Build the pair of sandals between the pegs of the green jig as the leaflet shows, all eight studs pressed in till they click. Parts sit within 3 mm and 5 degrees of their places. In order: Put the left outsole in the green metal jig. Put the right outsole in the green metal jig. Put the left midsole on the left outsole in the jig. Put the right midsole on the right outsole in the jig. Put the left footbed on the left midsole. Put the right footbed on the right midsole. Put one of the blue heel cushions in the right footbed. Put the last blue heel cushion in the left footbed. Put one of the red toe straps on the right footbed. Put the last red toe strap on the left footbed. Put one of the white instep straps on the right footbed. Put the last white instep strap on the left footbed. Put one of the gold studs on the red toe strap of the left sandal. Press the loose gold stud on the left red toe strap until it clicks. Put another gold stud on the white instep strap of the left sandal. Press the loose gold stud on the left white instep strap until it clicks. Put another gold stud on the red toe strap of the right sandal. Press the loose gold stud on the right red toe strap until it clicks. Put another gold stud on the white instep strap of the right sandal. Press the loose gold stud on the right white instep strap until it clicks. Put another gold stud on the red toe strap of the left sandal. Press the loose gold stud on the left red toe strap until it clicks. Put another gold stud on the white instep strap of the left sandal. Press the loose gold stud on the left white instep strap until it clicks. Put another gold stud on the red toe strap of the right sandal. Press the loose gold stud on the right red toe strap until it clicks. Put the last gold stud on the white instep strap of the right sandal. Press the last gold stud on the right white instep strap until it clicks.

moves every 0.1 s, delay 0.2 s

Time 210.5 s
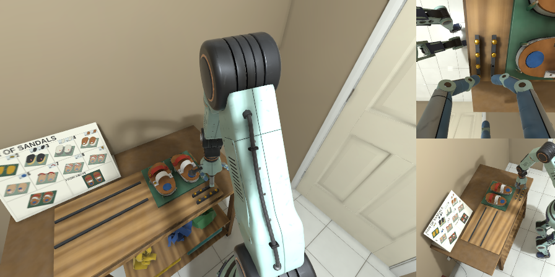C541 R506660365500600500493500600080t500479647i518510646m412551635e512523317

R506513499
hold
hold
hold
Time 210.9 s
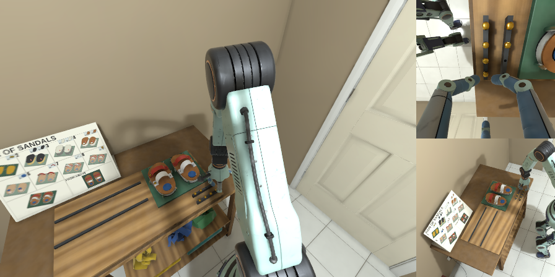C541 R512668364500600500493500600080t500479647i518510646m412551635e514528324

R499508500
R499515500
R500515501
R500512500
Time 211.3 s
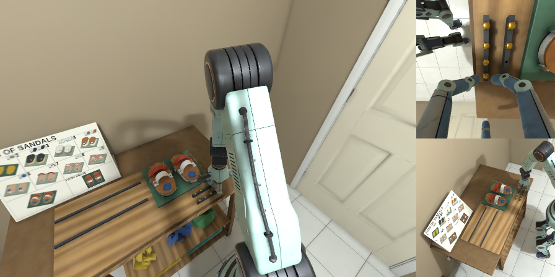C541 R512670364500600500493500600080t500479647i518510646m412551635e513528326

R500507500
hold
hold
Rt500502500i498499500
